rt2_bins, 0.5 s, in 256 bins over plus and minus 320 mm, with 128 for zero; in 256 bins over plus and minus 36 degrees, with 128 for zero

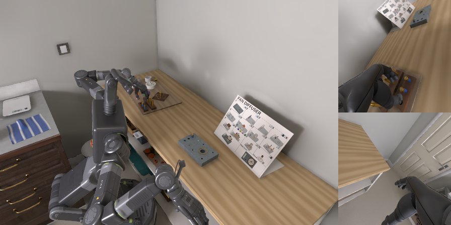R 298 -603 183, 0 0 -100, 70 -71 0, 96, tips 15 -12 123, 21 106 124, 4 106 125, -13 107 122, -28 104 102. L 293 422 97, 0 -1 -100, -91 40 0, 38, tips 15 -20 124, 24 -73 126, 7 -73 125, -10 -40 66, -21 -39 60. Base. Camera 90 -1040 1033, 22 78 -59, 96 -28 -1

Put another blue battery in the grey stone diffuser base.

0 128 128 128 128 128 128 0 128 128 128 128 128 128 128 128 128 128 128 128 128 128 128 128 128 125 128 128 128 155 128 128 128 128 128 128 128 128 128 128 128 128 128 128 128 128 128 128
